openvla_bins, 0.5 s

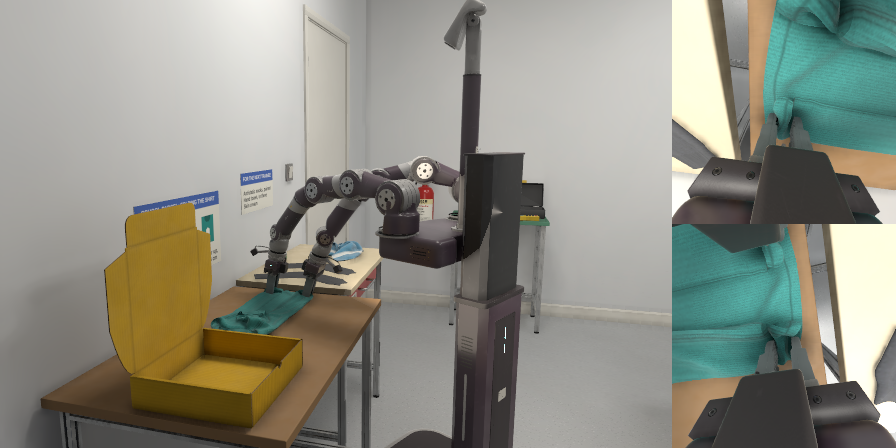R -104 252 1892, -29 93 24, 29 -15 94, 22. L -244 247 1937, -18 96 22, -29 17 -94, 22. Base. Camera 580, 0 -99 -16

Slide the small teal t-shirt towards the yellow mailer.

127 129 124 129 128 127 22 126 129 124 128 128 127 21 128 128 128
